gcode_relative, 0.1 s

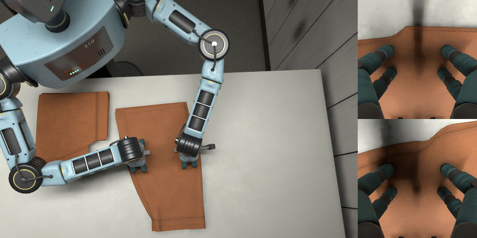R 421 -49 18, 0 0 -100, -86 51 0, 59, tips 18 -38 131, 19 37 131, -19 37 131, -19 -38 131. L 516 108 18, 1 0 -100, 86 -51 1, 59, tips 19 38 131, 19 -38 131, -19 -38 131, -19 38 131. Base. Camera 601 9 1188, -18 12 -98, 59 81 0

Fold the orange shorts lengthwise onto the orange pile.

T1 G91 G1 X0.0 Y0.0 Z0.0 A0.0 B0.0 C0.0 S59.6
T1 M100 (thumb) -0.4 2.5 0.0
T1 M100 (index) 0.0 -3.2 0.5
T1 M100 (middle) 0.0 -3.4 0.0
T1 M100 (ring) 0.0 2.1 0.1
T2 G91 G1 X0.0 Y0.0 Z0.0 A0.0 B0.0 C0.0 S59.3
T2 M100 (thumb) 0.0 -2.9 0.0
T2 M100 (index) 0.0 2.6 0.0
T2 M100 (middle) 0.0 2.1 -0.5
T2 M100 (ring) 0.0 -2.7 0.0
